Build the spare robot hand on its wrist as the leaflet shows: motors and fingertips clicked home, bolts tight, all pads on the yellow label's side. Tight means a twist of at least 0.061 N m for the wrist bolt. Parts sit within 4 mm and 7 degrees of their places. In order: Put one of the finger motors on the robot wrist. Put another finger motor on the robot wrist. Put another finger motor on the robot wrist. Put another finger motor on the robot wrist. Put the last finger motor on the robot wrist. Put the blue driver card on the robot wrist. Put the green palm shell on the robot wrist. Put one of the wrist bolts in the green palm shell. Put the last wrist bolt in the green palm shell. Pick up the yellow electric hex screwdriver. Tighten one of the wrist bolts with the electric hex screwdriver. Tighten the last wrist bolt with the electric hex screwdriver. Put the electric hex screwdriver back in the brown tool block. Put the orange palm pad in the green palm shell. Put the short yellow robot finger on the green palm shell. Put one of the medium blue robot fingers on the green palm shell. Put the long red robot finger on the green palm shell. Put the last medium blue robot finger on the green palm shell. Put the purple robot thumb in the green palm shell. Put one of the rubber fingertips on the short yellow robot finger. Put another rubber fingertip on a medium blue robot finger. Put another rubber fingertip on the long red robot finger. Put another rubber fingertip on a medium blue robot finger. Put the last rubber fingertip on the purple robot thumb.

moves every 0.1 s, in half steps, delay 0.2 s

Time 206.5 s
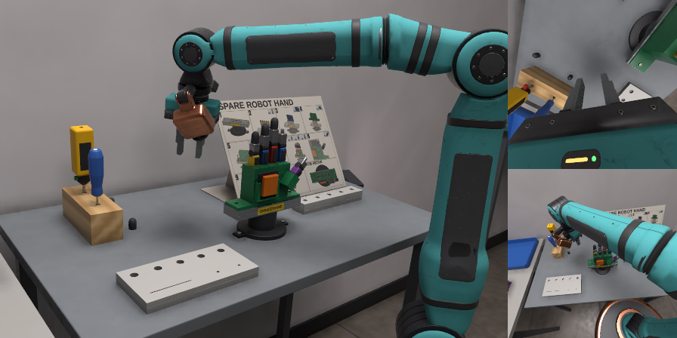C517 R465578515494599515600507494031

R413576485512454497500
R415578485514454496500
R420582488512454497500
R432584488512460497500
R444582491510468497500
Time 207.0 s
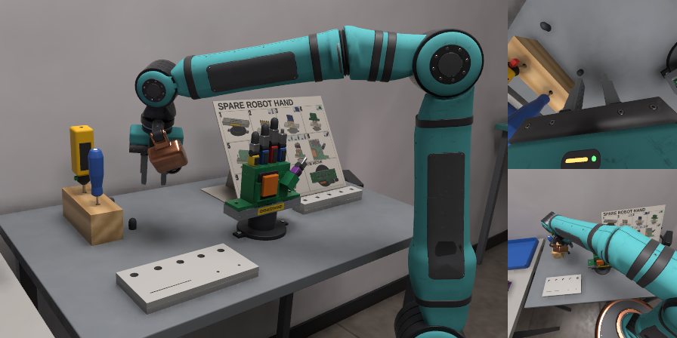C517 R446595512491597521596503528031

R463566493
R479548495502490500500
R494524497
hold
hold
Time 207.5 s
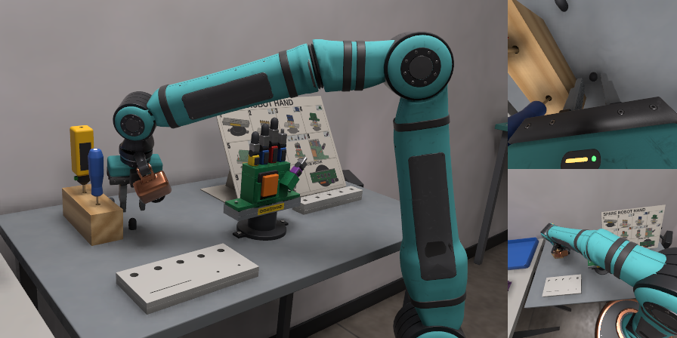C517 R438609511489597523591500541031

hold
R502498500
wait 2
R502508500
R504518499
R504534499
R504540499
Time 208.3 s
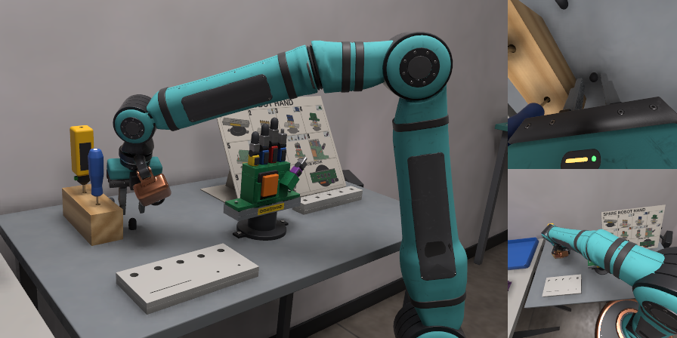C517 R438610511489597523591500542031

R502536500
R502526500
hold
hold
R502498500
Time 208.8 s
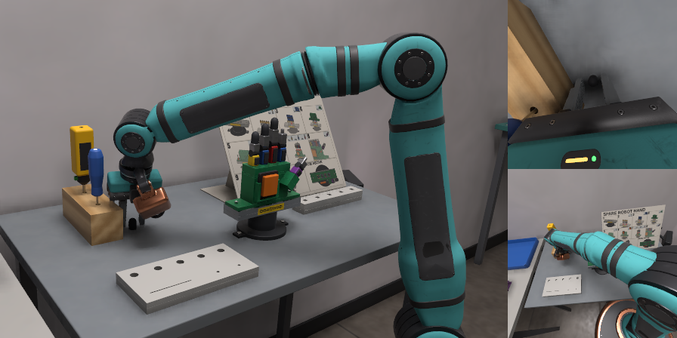C517 R438618511489597523591500542031

R502498500500500500468
hold
hold
R502496500
hold
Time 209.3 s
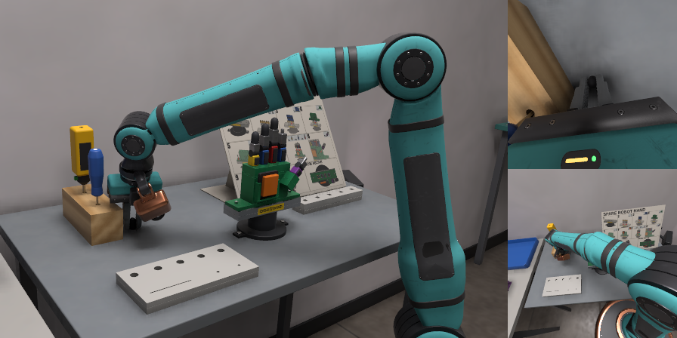C517 R438618511489597523591500542015

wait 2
R506478499
R510456501500504500500
R527424505498512500500
R545402508498522500500
R566390512496532501500
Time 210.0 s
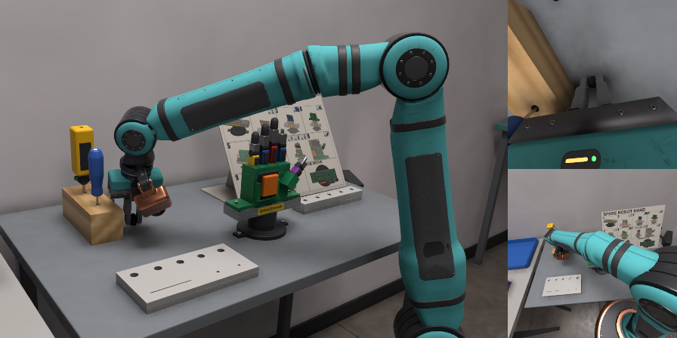C517 R439612511490597523592500539014

R580388514496540501500
R589392517496544499500
R593396518496546499500
R595398520496546499500
R597400520496546499500
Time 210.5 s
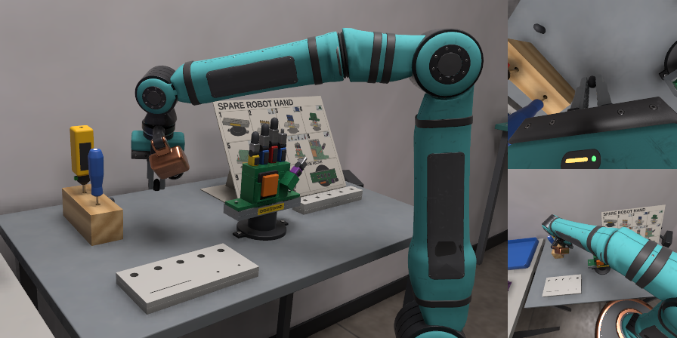C517 R455590514496597522599501513014

R599402520498546498500
R599402520500546498500
R599402518499546496500
R599402520499546496500
R601404519499546496500
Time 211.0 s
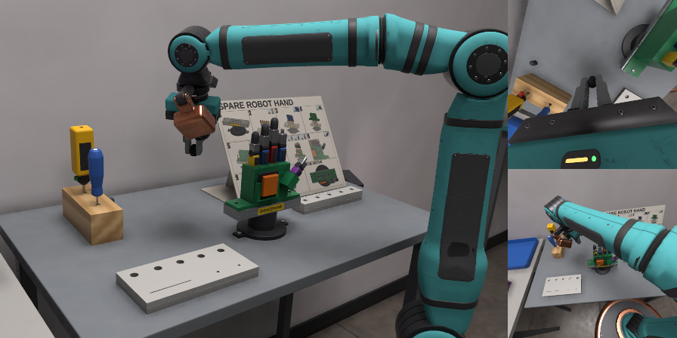C517 R475570518504598520598501480014

R603406519502546498500
R607410521504546498500
R609414520504544498500
R614424524503544496500
R616436524503544496500
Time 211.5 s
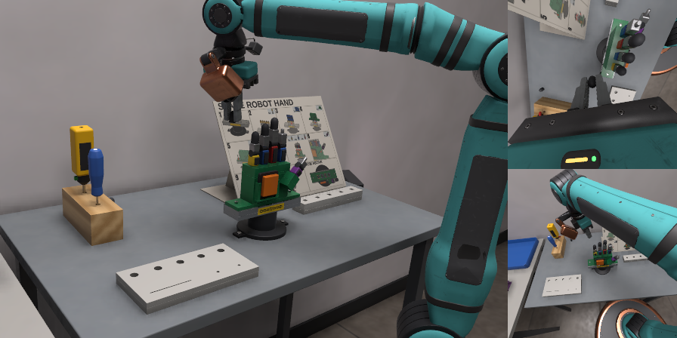C517 R497551522511598518586499449014

R610466522505542495500
R597500518506536497500
R572538513506528497500
R549564508504522498500
R527564505
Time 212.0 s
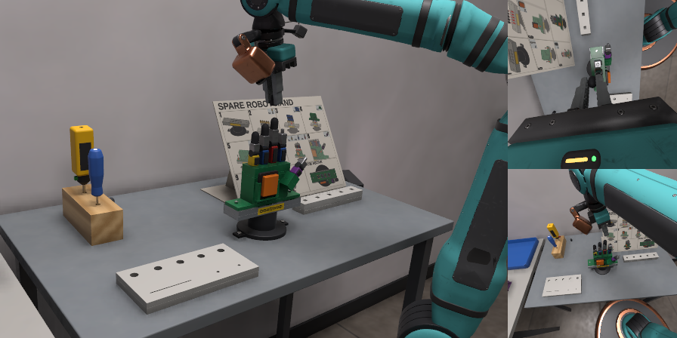C517 R518546527518597517568500427014

R512550502
R506528499500502500500
hold
hold
hold
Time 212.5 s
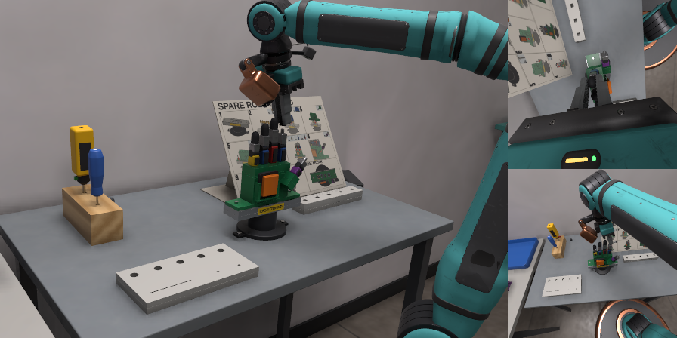C517 R521555527520597516564500423015

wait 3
R502500498
R502502498
R502504498
R502506498
R502510498
R502514498
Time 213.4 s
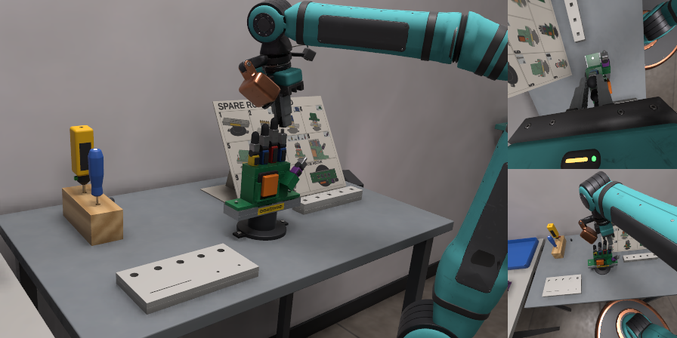C517 R521556527520597516564500423017

R502516500
R502518500
R502520500
R502522498
hold
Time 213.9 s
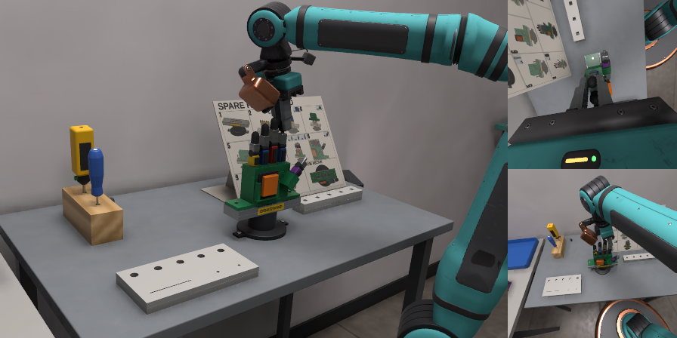C517 R521559527520597517564500423017

hold
R502506500
R502502500
R502500500
hold
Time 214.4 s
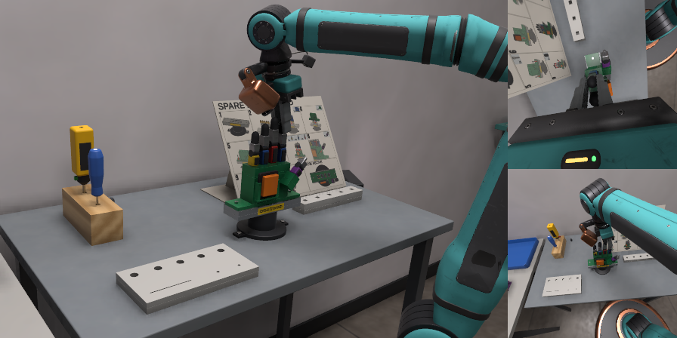C517 R521560527520597517564500423017

hold
R502500498500500500515
hold
hold
hold
hold
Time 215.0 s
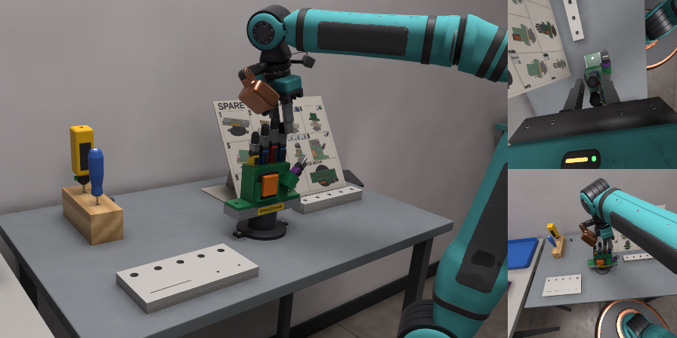C517 R521560527520597516564499423032

hold
R502478500
R500456498
R489436493502504502500
R476432485502510504500
R457450475505522505500
R441472467505534507500
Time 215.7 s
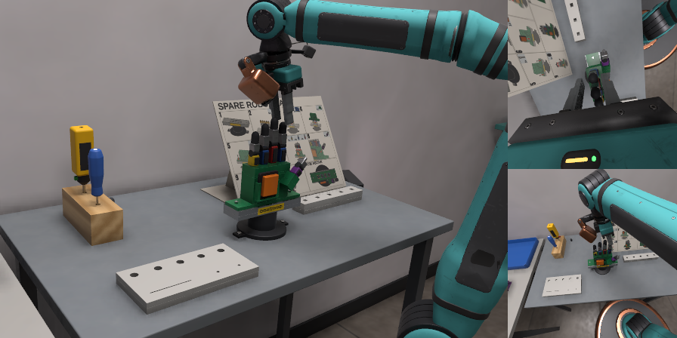C517 R519551526520597517562501422032

R435492464505542509500
R437502464505546511500
R443508465505548511500
R445512467505548511500
R446514469505548511500
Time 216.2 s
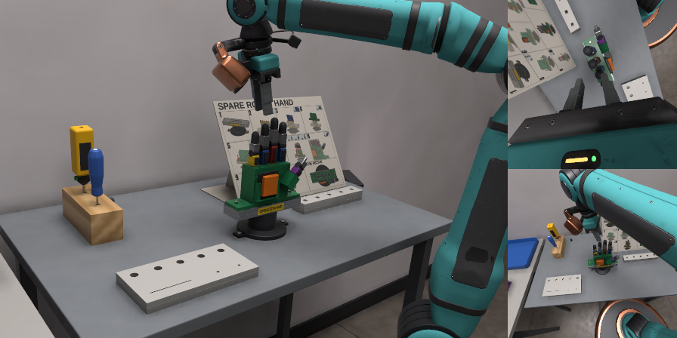C517 R507549520518597515537507407032

R444518469505548511500
R446518469505548509500
R446518469505548509500
R446518471505548509500
R446518471505548511500
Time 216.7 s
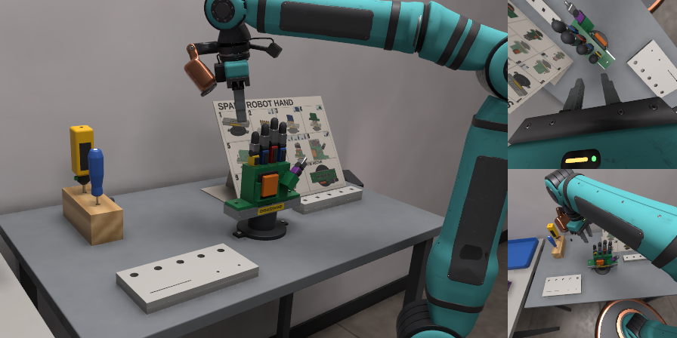C517 R495553513516598513502513401032

R444520473503548510500
R444522475503548510500
R443522479503546510500
R443522481505546509500
R442520485503548510500
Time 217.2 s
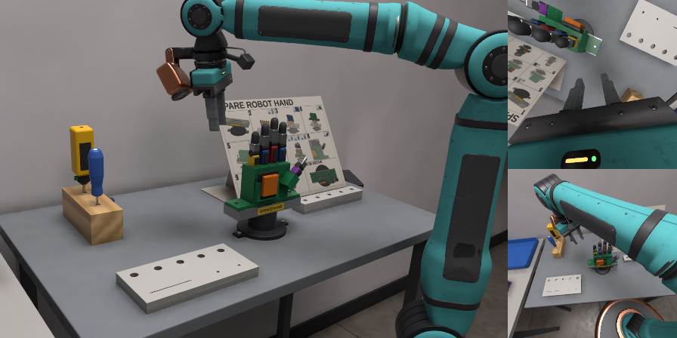C517 R482558508514598511467515407032

R440522489503548510500
R441524495503548510500
R441524497503548508500
R442522501503548508500
R442522505503548508500
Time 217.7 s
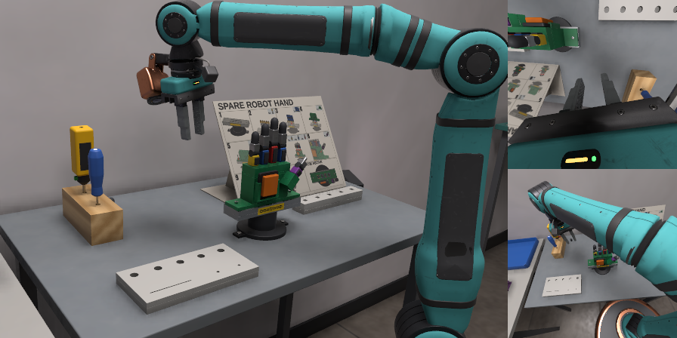C517 R469563506511599509436514425032

R443524511503548508500
R443524515503548508500
R444522519501550508500
R446522523501550508500
R447520527501548508500
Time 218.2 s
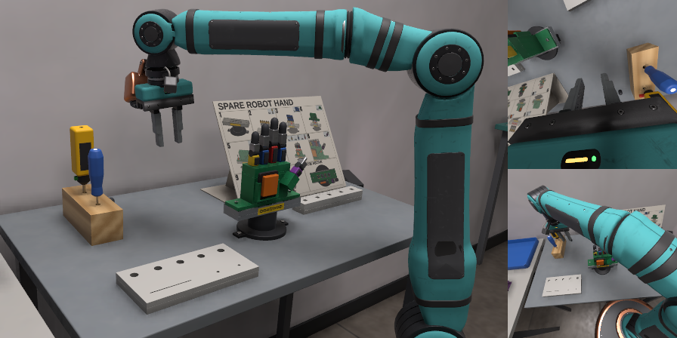C517 R457568508509599507413512452032

R447522531503548508500
R450522535503548508500
R452520536501548506500
R454518538501548506500
R457520540501548506500
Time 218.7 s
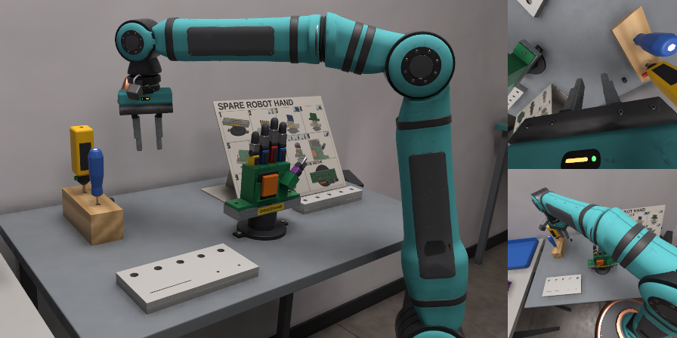C517 R445573515507600506401507486032

R457520542501550506500
R457520542501550506500
R457520542501550506500
R457520542501548506500
R459522541499548506500
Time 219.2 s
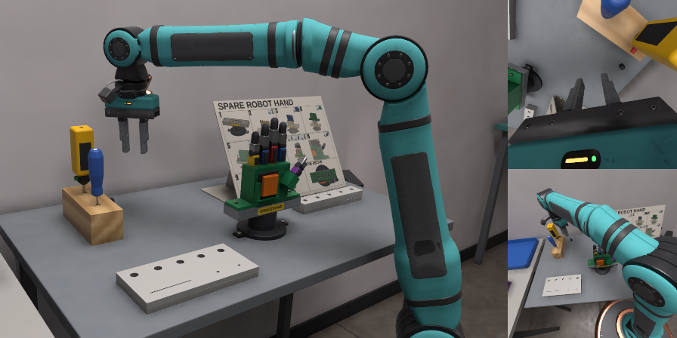C517 R435578523505600504403504523032

R459524541499548504500
R459526541499548504500
R459528540499548504500
R459534540499548504500
R461540539499548504500
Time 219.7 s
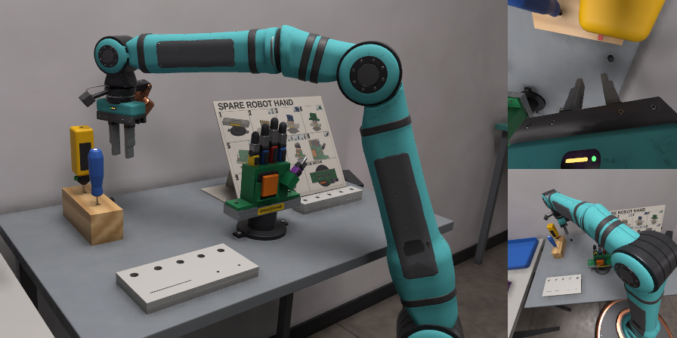C517 R426584532502600501417501555032

R463560539499542504500
R464578535499534504500
R477594523500520502500
R489600511
R498582502
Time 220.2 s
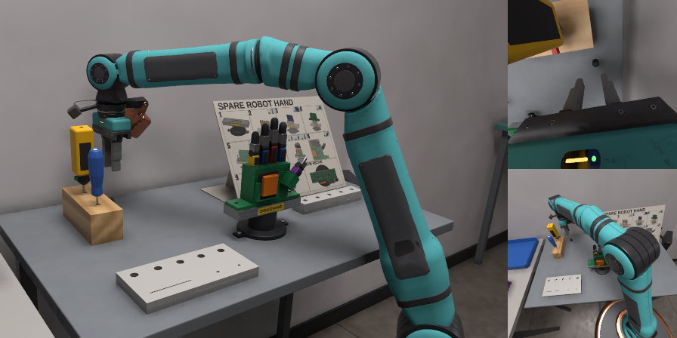C517 R418598540500600500435500576032

R502558500
R502530500
hold
hold
hold
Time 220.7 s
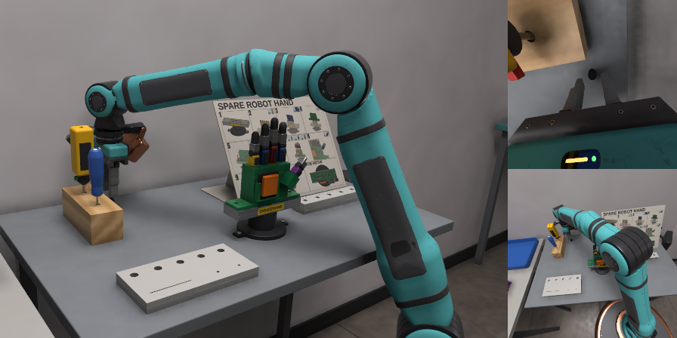C517 R417610540500600500436500577032

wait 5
R504494499
hold
hold
hold
R502498500
hold
hold
R502506500
R504518499
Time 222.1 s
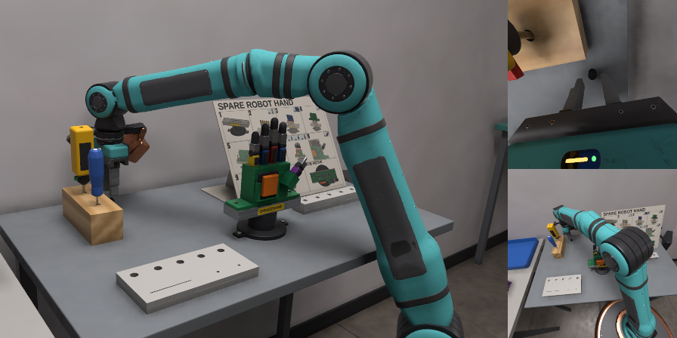C517 R417610540500600500436500577032

R504534499
R502540500
R502536500
R502526500
hold
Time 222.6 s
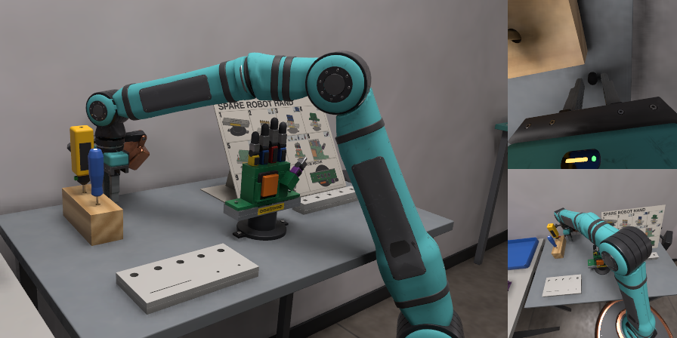C517 R417617540500600500436500577032

R504504499
hold
R502498500500500500468
hold
hold
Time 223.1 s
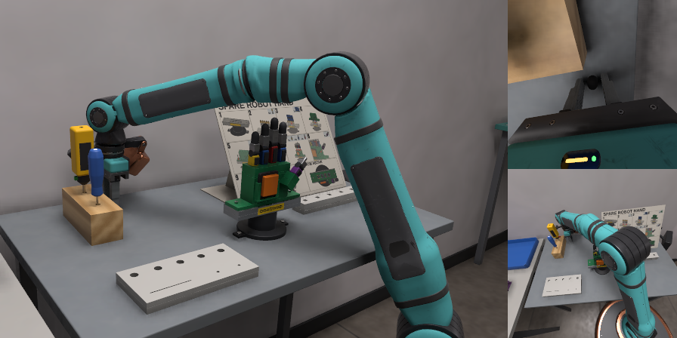C517 R418619540500600500436500577032

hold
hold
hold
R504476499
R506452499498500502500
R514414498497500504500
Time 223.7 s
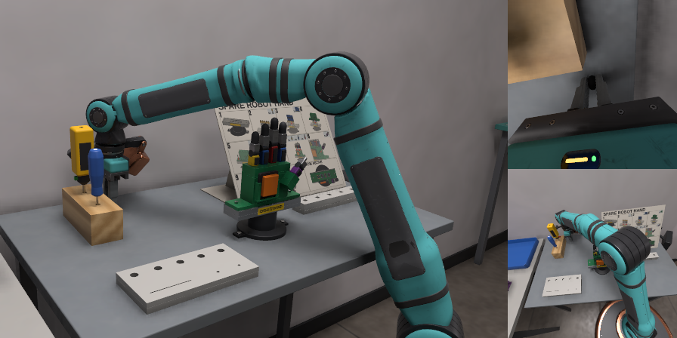C517 R417618540500600500436500577014

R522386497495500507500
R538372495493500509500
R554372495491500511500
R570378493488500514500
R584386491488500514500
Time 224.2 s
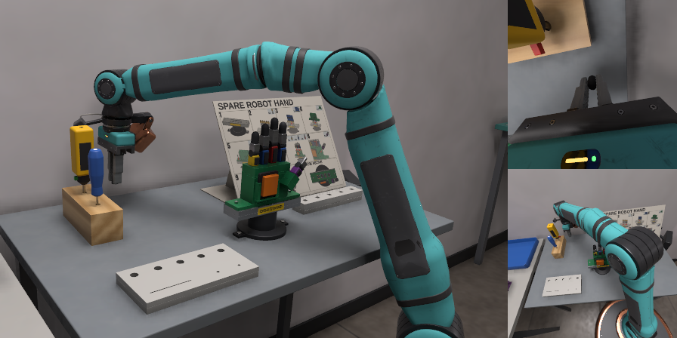C517 R423597540495600496436500577016

R595396490488500514500
R604404491488500514500
R612416490488500514500
R618422491488500514500
R624432490488500514500
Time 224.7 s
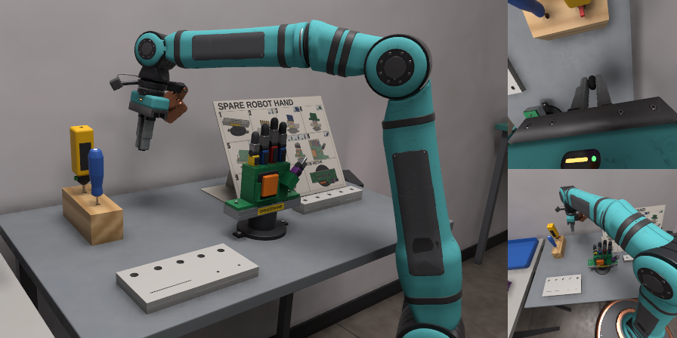C517 R442576538485598488436500577014

R628436490490500513500
R630444490490500513500
R629448488490500513500
R632452489488500514500
R632454489488500514500
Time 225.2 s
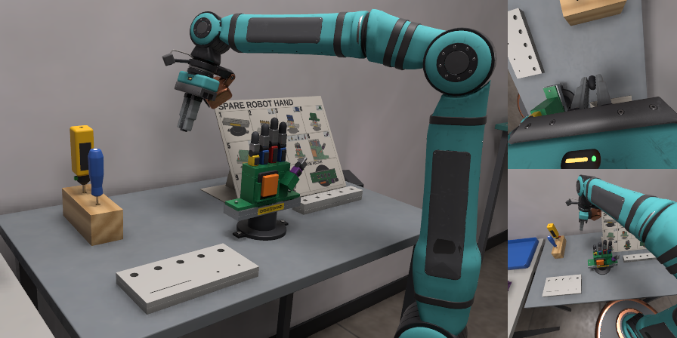C517 R468563536475595479436500577014

R634458489488500514500
R634458489490500513500
R636460489490500513500
R636460489490500513500
R636464489488500514500
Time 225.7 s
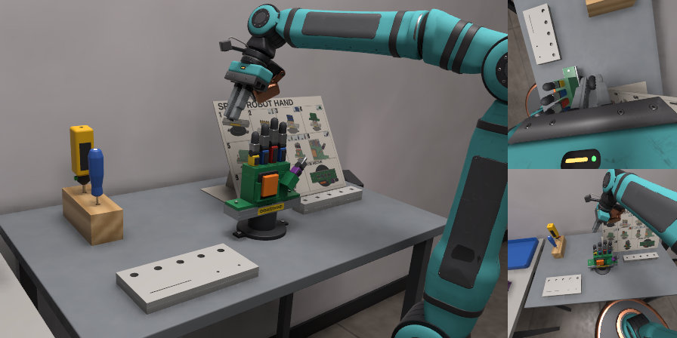C517 R496554534465589471437500577014

R636468489488500514500
R636476489490498513500
R636486489489498511500
R626504488489498511500
R610528490489500511500
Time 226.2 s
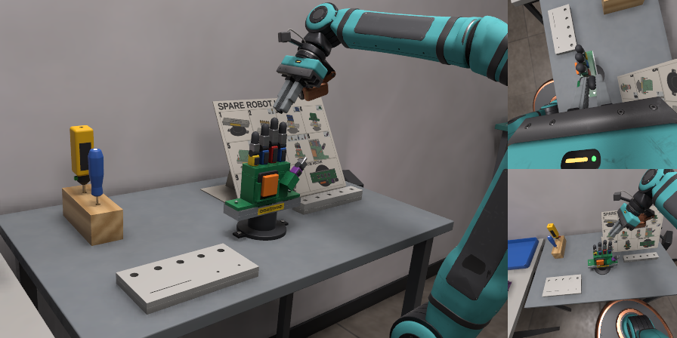C517 R524548532456582464436499577014

R576560492491500509500
R541588493491500509500
R513602492493500507500
R497602490495500505500
R491582489498500502500
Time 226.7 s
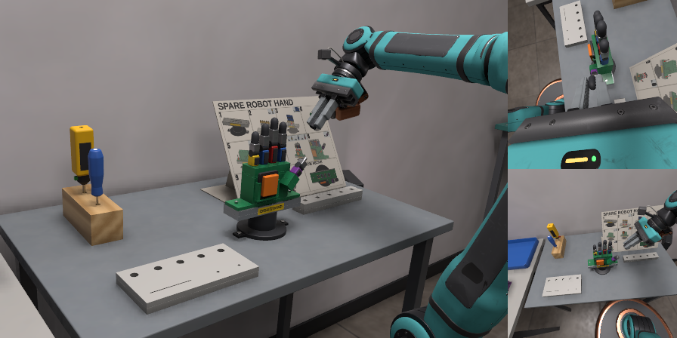C517 R539561530449575458436500577014

R491556489
R493528491
R497510494
hold
hold
